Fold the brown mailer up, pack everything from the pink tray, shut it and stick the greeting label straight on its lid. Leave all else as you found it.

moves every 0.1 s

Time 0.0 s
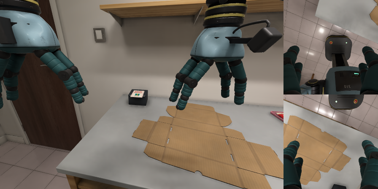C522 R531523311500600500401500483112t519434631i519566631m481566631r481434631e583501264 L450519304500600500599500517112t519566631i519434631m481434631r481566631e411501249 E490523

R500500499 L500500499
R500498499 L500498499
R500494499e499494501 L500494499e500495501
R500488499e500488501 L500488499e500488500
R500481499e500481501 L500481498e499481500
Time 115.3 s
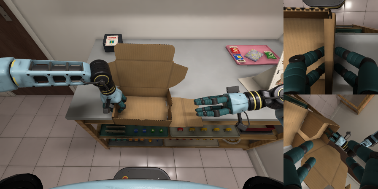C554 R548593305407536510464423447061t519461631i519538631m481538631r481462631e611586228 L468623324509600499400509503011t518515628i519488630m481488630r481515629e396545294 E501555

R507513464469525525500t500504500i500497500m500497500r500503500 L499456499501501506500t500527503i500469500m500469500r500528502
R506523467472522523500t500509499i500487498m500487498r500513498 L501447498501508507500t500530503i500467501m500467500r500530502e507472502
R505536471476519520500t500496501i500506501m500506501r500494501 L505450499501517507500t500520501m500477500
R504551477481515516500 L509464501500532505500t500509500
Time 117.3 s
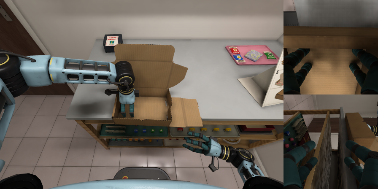C554 R551648292408508537492400503055t519464632i519535631m481535631r481465631e585602210 L481628328500600500504500600077t518547631i519453631m481453631r481547631e413549304 E501555

hold
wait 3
Lt500501500
R501500501
hold
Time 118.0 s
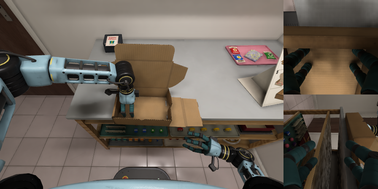C554 R551648293408508537492400503055t519464632i519535631m481535631r481465631e585602210 L481628328500600500504500600078t519547631i519453631m481453631r481547631e413549304 E501555

Li500499501m500499501
hold
Lr500501501
L499508499
R499499503
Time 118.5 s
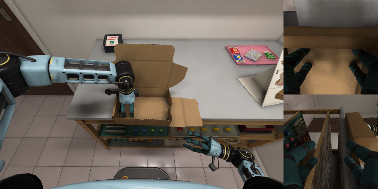C554 R551648293408508537492400503055t519464632i519535631m481535631r481465631e585602210 L481628328500600500504500600078t519547631i519453631m481453631r481547631e413549304 E501555

R499498515500501500500 Lm500498500
R500495528 Lr500502500
R502485528500502499500
R503474520499501497500 Li500498500
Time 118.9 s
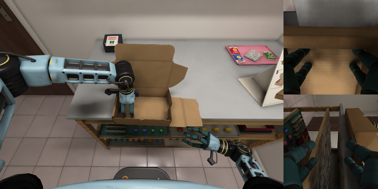C554 R551646299408508538492400503055t519464632i519535631m481535631r481465631e586603214 L481628328500600500504500600078t519547631i519453631m481453631r481546631e413549304 E501555

R503463509497501493500e513487488
R500456503496499490500e518481483 Lt500499500
R496453501494496485500e527474486 Le502500501
R492452501493492480500e537469496
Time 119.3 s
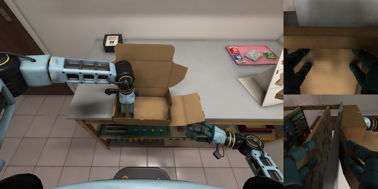C554 R552633302409521537481402508055t519464632i519535631m481535631r481465631e592597210 L481627328500600500504500600078t519547631i519453631m481453631r481546631e413549304 E501555

R488455503492486476500m500501500e546467516 Lr500503500
R486460506493479475500
R489471511496471479500m500504500
R494481517499468486500m500505500
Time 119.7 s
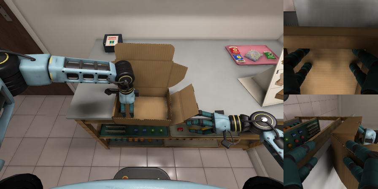C554 R548620303413548515453412508055t519464632i519535631m481533631r481465631e608587220 L481627328500600500504500600078t519547631i519453631m481453631r481546631e413548304 E501555

R499489527500476492500
R500491536500487496500m500505500
R499485539500500498500
R496478536500507500500m500505500e496504525 Lt500500501r500504501
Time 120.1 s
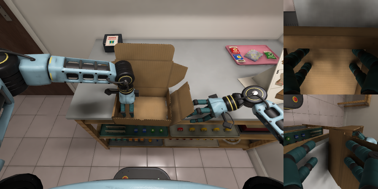C554 R548616313416554496446416498055t519464632i519535631m481535631r481465631e612585240 L481627328500600500504500600078t519547631i519453631m481453631r481546631e413548303 E501555

R490474527500509501500e496504514
R484476518501508502500
R477479511501505503500 Lr500505500
R472483506
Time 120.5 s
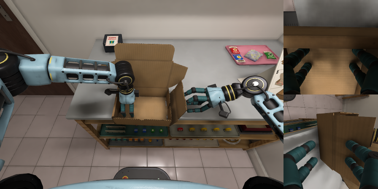C554 R544608320415552504448415502055t519464632i519535631m481537631r481465631e611587245 L481627328500600501504499600078t519547632i519453631m481453631r481546632e413548304 E501555

R469487503500501501500
R468491501500500498500m500502500
R467498501500500495500
R467504501500500490500m500501500 Lr500505499
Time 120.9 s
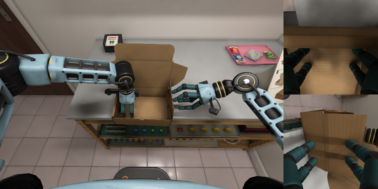C554 R535605321415553504447415503055t519464632i519535631m481537631r481465631e609588250 L481627328500600501504499600078t519547632i519453631m481453631r481547632e413548304 E501555

R471510501499500483500 Lt500500499
R477514501499500477500i500501500m500499500 Lt500499500i500504501m500504501r500497500
R484516501499500473500m500498500 Lt500495500i500511500m500510500r500488500
R489517501499500471500i500501500 Lt500494500i500510500
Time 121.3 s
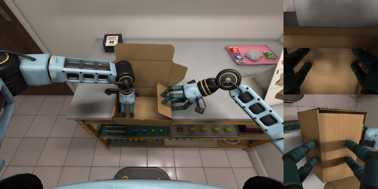C554 R525610322430571503429430504056t519464632i519536631m481537631r481465631e606587259 L481627327500600500504500600078t519547631i519453631m481453631r481548631e413548303 E501555

R492514500499501470500m500498500 Lt500495500i500507500m500507500r500491500
R494512500499501469500 Lt500497501i500505501m500504501r500495501
R494507501499501469500 Lt500499501i500503501m500502501r500498501
R493504501498500470500m500498500 Lt500500501i500502501r500499501
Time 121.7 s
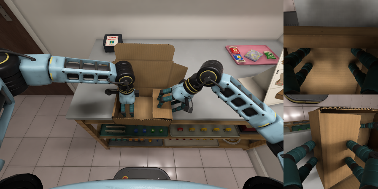C554 R524614322459591502409459505056t519464632i519536631m481536631r481465631e600586271 L481627327500600500504500600074t519545631i519455631m481455631r481544631e413548304 E501555

R492506501498500472500 Li500501500m500501500
R492510501499500475500 Lt500501500r500501500
R494510501500500482500 Lm500500501
Li500500501
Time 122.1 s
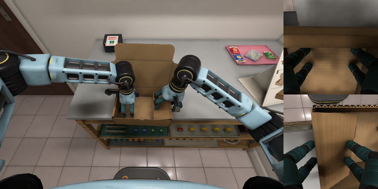C554 R523617322487599501401487505055t519464632i519536631m481535631r481465631e591585282 L482627327500600501504499600074t519545631i519455631m481455631r481545631e413548304 E501555

hold
hold
Rm500501501 Lm500499500
Ri500499501 Lt500502500
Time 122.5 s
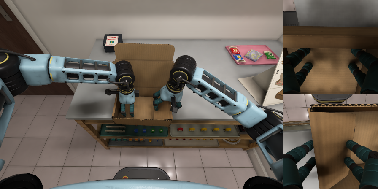C554 R522618322490599501401490505055t519464632i519536631m481535631r481465631e590585283 L481627327500600500504500600074t519545631i519455631m481455631r481545631e413548304 E501555

R500502500t500512499i500500501m500500501r500512500 L499505499i500499500
R501504500499500499500i500501500 L499500499r500502500
R503506500499500498500t500502500i500498500m500498500r500501500 L499485499t500503500i500498500m500498500r500503500
R502507500499500497500t500502499i500488498m500488498r500505498 L499465499
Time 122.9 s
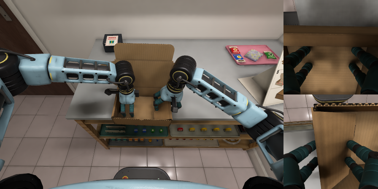C554 R523618322491600501401491506050t519470631i519537631m481536632r481470632e589585283 L481627327500600500504500600075t519546631i519455631m481455631r481545631e413547303 E501555

R503507499i500487498r500504498 L503451497500500493500m500498500
R504507498500500497500t500504499i500486498m500486498r500509498 L510454493499500482500
R504507498500500497500t500504499i500492499m500491499 L517461490499501471500
R503507499500500497500i500496499m500494499 L521467489498501465500
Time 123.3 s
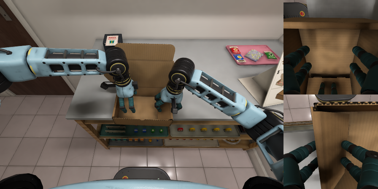C554 R524620322494600500400494506037t519473630i519526630m481527630r481474630e590585282 L485612325516599500504500600079t519548631i519453631m481453631r481547631e405544299 E501555

R501506499500500497500t500503499i500496499m500495499 L518474491498501469500
R501506499500500497500t500503500i500495499m500494499r500505499 L511484495499500480500
R501507499500499497500t500507499i500491498m500490498r500510498
R501507499500499497500t500507499i500490498m500490498r500511498 L502498499
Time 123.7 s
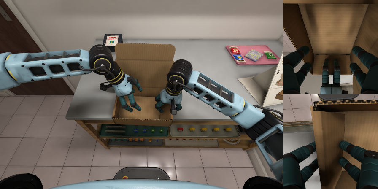C554 R525622322498600500400498506030t519476630i519522629m481522630r481477630e589586283 L490605323542591498505500600079t519548631i519453631m481453631r481547631e397547294 E501555

R501506499t500508498i500490498m500490497r500513497
R500504499500500499500t500508499i500490498m500489498r500513497
Rt500508499i500490498m500489497r500513496
Rt500508498i500489497m500488496r500514496
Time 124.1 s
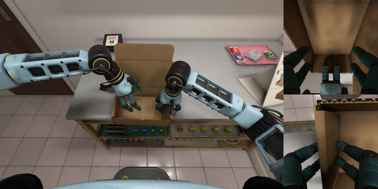C554 R525623322500600501400500505020t519481629i519518629m481518629r481481629e589586283 L490605323542591498505500600079t519548631i519453631m481453631r481547631e397547294 E501555

Rt500507498i500490497m500489496r500512496
Rt500504499i500494498m500493498r500508498
Rt500501500i500498500m500497500r500504500
Rt500500501i500500501m500499500r500502500
Rt500499501i500502501m500501501r500501501 L501500499
Rt500499500i500502501m500502501r500500501 L502500499
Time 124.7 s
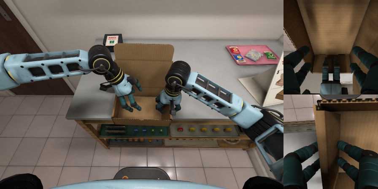C554 R525623322500600501400500505023t519480630i519519630m481519630r481481630e589586283 L490605323542591498505500600079t519548631i519453631m481453631r481547631e397547294 E501555

R500502499t500499500i500502501m500502501r500499500
Rt500499500i500502501m500502501r500499500
Rt500498500i500502500m500501500r500499500
Rm500501500r500499500
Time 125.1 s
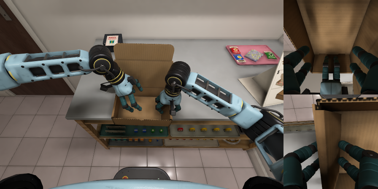C554 R525624322500600500400500505027t519478630i519522631m481522631r481479631e589586282 L490605323542591498505500600079t519548631i519453631m481453631r481547631e397547294 E501555

Ri500501500r500499500
Rt500499501m500501501r500498501
Ri500501501
Rt500504500m500501500r500504500 L508501499500500496500
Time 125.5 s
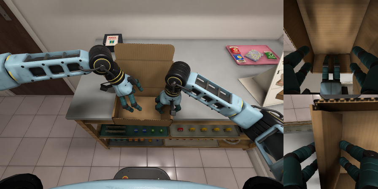C554 R525624322500600500400500505030t519476631i519523631m481524631r481477631e589586282 L490605323542591498505500600079t519548631i519453631m481453631r481547631e397547294 E501555

Rt500505500r500501500 L529504498499500485500
Rt500503500 L551508497499500478500e514523508
R501500499500500501500t500507498i500485496m500484496r500513496 L564511496499500477500e526525514
R502500499500500502500t500517492i500470487m500469487r500528487 L561511495499500483500e529521515
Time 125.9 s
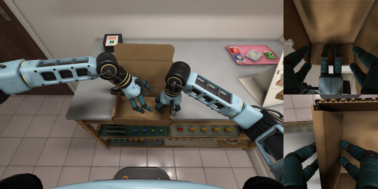C554 R525624322500600500400500505027t519479631i519523631m481523631r481480631e589586282 L504607322559581497505500600079t519548631i519453631m481453631r481547631e401553297 E501555

R503500499500500503500t500526487i500460477m500460477r500539477 L541507496500500490500e523514511
R503499499500500503500t500523488i500465479m500465479 Le511507505
R503499499500500503500t500520490i500470482m500469482r500532480
R502498499500500503500t500517493i500475486m500474485r500528483
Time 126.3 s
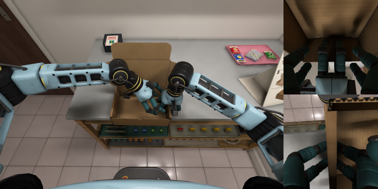C554 R526624321496600500400496505002t519490627i519508626m481509627r481491627e591586281 L514609322565576496505500600079t519548631i519453631m481453631r481547631e407556299 E501555

R502499499500500503500i500475485
R503499499501500503500m500473484
R503499499501500503500t500517491i500473483m500472483r500528482
R503499499
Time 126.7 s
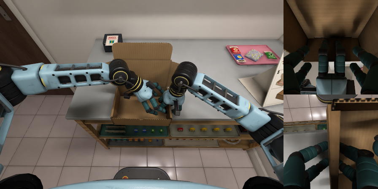C554 R527624321493600501400493505003t519490628i519510628m481510628r481491628e593586279 L514609322565576497505500600079t519548631i519453631m481453631r481547631e407556299 E501555

R501499499500500502500
hold
hold
hold
hold
